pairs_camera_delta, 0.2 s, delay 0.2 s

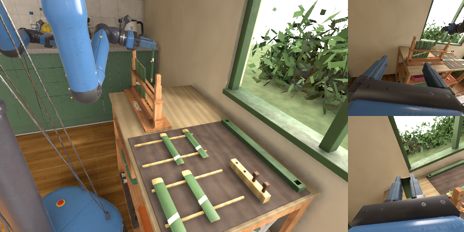R -101 -340 946, 93 10 35, 21 64 -74, 24. L -666 -449 1222, 97 13 20, 11 52 -85, 94. Base. Camera 589, 7 -85 -52

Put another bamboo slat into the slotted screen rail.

R: position x=-35 y=-10 z=+21 rotation rx=-4.3 ry=-7.2 rz=-8.1 grip=-24 | L: position x=+0 y=+0 z=+0 | base forward=+0 left=+0 turn_left=+0.0
